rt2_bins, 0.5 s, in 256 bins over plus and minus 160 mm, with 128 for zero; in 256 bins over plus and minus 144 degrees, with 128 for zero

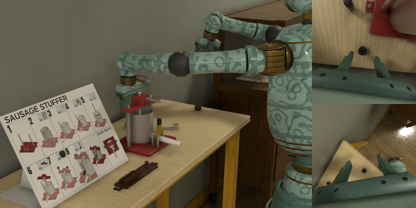R 630 -51 195, 23 13 -96, -39 -90 -21, 71. L 589 452 72, -1 1 -100, -16 99 1, 57. Base. Camera -857 1685 727, 69 -66 -31, -69 -72 0

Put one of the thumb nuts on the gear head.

0 128 128 128 128 128 128 90 132 125 119 128 128 128 123 128 128 128
